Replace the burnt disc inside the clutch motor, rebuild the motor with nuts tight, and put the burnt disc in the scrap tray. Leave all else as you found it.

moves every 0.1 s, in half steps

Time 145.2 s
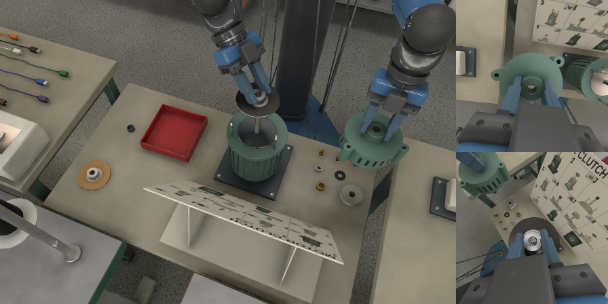C560 R512647371542577452426500433031e502620476 L573651349489597477409500541039e603619435

R433498545502514499500
R417500555504518499500
R410502559511520499500
R409504561515520498500
R410508559518520497500
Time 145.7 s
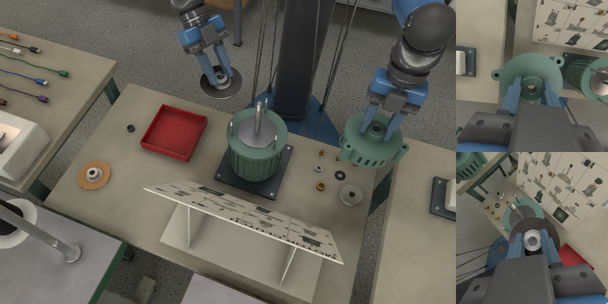C560 R492647384536579451417504445031e509619480 L573651349489597476409500541039e603619435

R410512559518520495500
R412518559517520492500
R414524560515520490500
R413530556511522491500
R413536554504522495500
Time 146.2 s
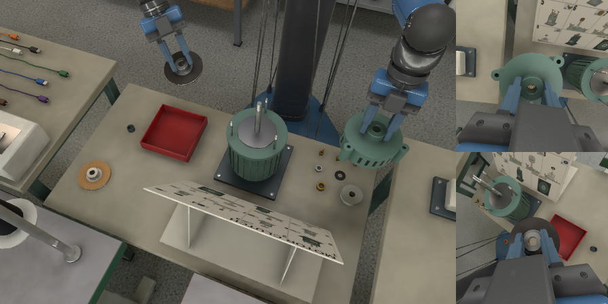C560 R467651399534583456409517463031e508620473 L573651349489597477409500541039e603619435

R416544552498520501500
R416548550492520506500
R419554547489522509500
R422560546488522513500
R422564544489520516500
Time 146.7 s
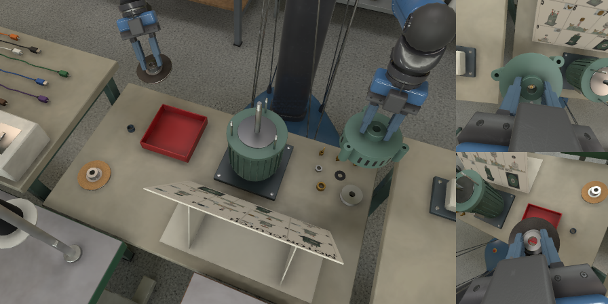C560 R442667414519580443402512483031e507620470 L573651349489597477409500541039e603619435

R422564544489520516500
R425564543492520514500
R432562540495518511500
R447550532498514508500
R464534525501512504500
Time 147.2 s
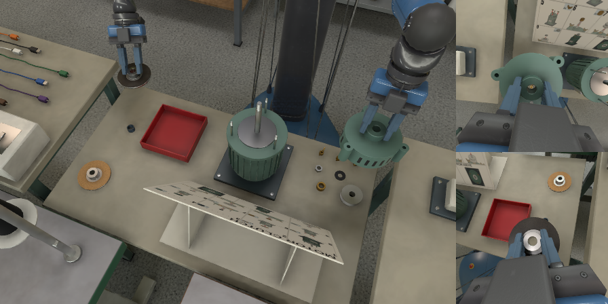C560 R423683424501576435400501499031e500620468 L573651349489597477409500541039e603619435

R481516513
R494504505
hold
hold
hold
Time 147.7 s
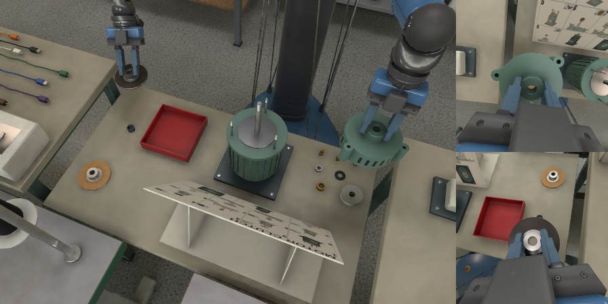C560 R421686425499577436400500502031e499620467 L573651349489597477409500541039e603619435

R499506502e500508500 L499504502e500508500
R499520502e500522500 L499518502e500522500
R500534500e500536500 L499532502e500536500
R500544500e500542500 L500544500e500542500
R502552501e498542499 L502552501e501542502
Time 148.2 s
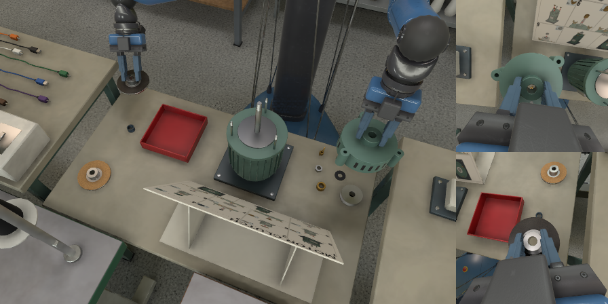C560 R421693425499577436400500502031e498627467 L573658349489597477409500541039e603626435

R502546501e498540499 L502546501e501540502
R499538502e500540500 L500538500e500540500
R499538502e500540500 L500536500e500540500
R500536500e500540500 L499534502e500540500
R500536500e502540501 L499534502e500540500
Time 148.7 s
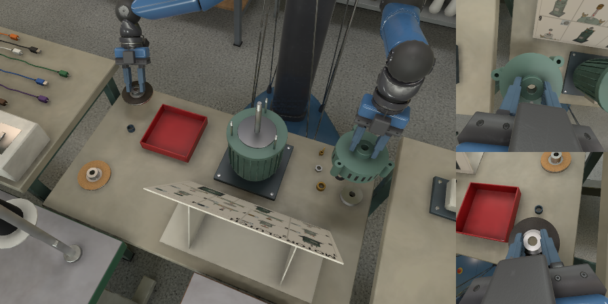C560 R421705425499577436400500502031e498638467 L573671349489597477409500541039e603637436

R501536502e502540501 L502536501e500540500
R501536502e502540501 L502536501e500540500
R500530500e502540501 L500528500e499540498
R500518500e502532501 L500516500e497530495
hold
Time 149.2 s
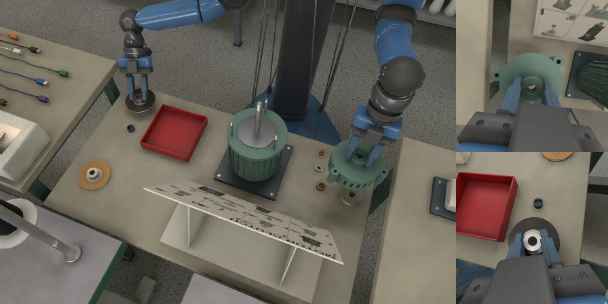C560 R421714425499577436400500502031e499649467 L573680349489597476409500541039e603648435

hold
hold
hold
hold
R500514500
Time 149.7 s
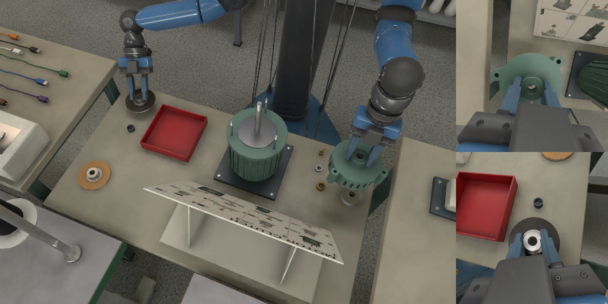C560 R421715425499577436400500502031e499649467 L573680349489597477409500541039e603648435

R500528500
R502528501
R501522502
R501516502
R499512502
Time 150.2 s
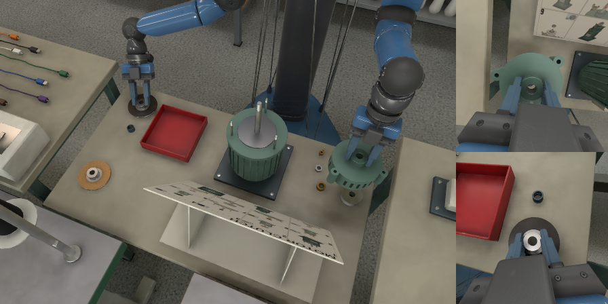C560 R421722425499577436400500502031e496649467 L573680349489597477409500541039e603648435

hold
R500500500
hold
hold
R500500500500500500523
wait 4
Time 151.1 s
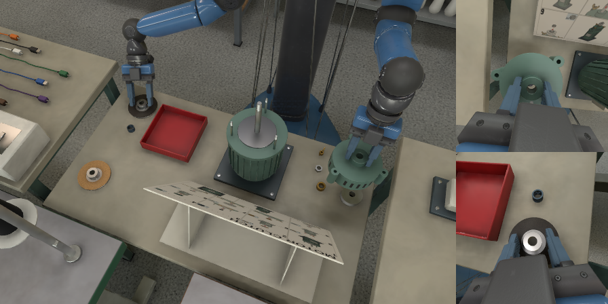C560 R421722425499577436400500502054e496649467 L573680349489597477409500541039e603648435

hold
hold
hold
R502484501
R499466498500502500500
R492450485500508500500
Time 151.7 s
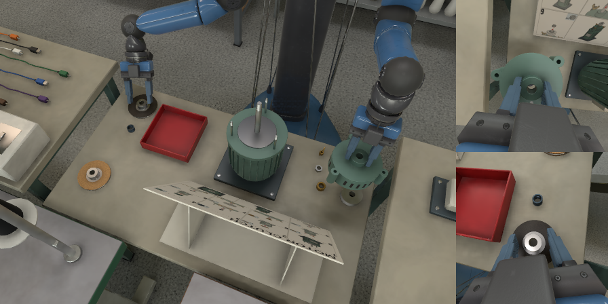C560 R420718425498577436400500502054e498649467 L573680349489597477409500541039e603648435

R484444468500516500500
R470460439500520500500
R458482415498522499500
R454496403498522499500
R452502400500522500500
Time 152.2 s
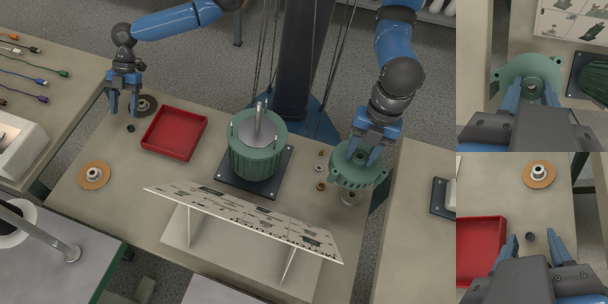C560 R411710404485577438403500523054e495649466 L573680349489597477409500541039e603648435

R450504400500522500500
R452502402499522502500
R452500402499520502500
R452502400498520499500
R454502403500522500500
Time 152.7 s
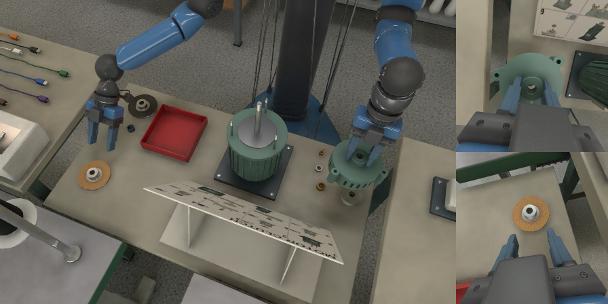C560 R398711376473577442409500542054e480645454 L573680349489597476409500541039e603648435

R456502410500520500500
R465502427500516500500
R475500449500510500500
R488498476499506502500
R497498495
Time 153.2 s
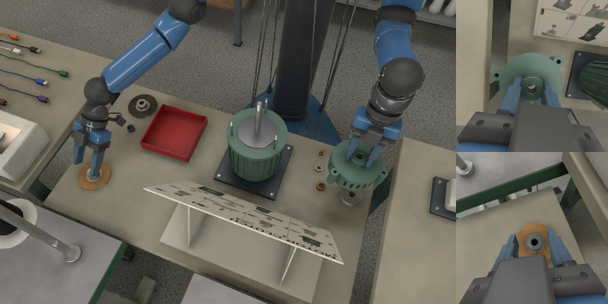C560 R392712361467577445414500552054e469639441 L573680349489597477409500541039e603648435

R499500502500500500500
hold
R499500502
R499504502
R500518500
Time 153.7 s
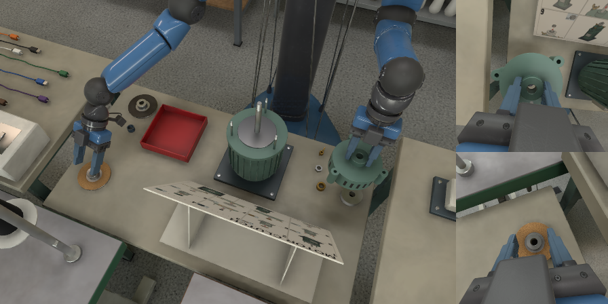C560 R391712361467577445414500552054e469639441 L573680349489597477409500541039e603648435

R500532500
R500538500
R497534497
R498528499
R500518500
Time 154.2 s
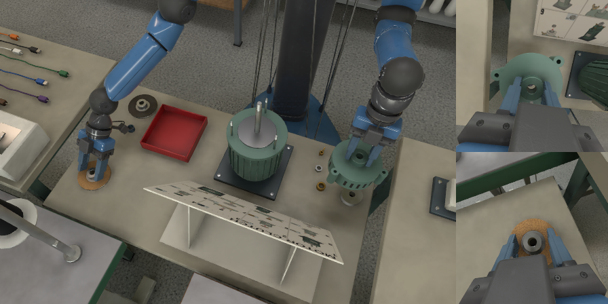C560 R391722361467577445414500552054e464635437 L573680349489597477409500541039e603648435

R501508502
hold
hold
R500500500500500500460
R500500500500500500460
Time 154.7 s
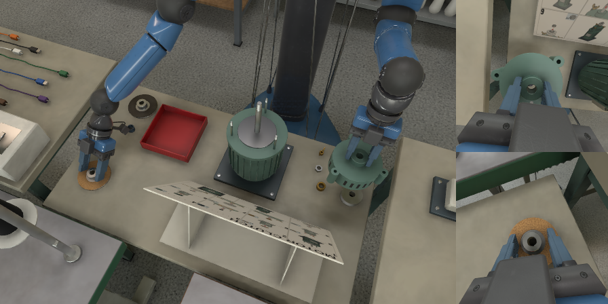C560 R391722361467577445414500552054e463634436 L573680349489597477409500541039e603648435

R500500500500500500460
R500500500500500500460
R499500502500500500467
hold
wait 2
R500496500 L499494502
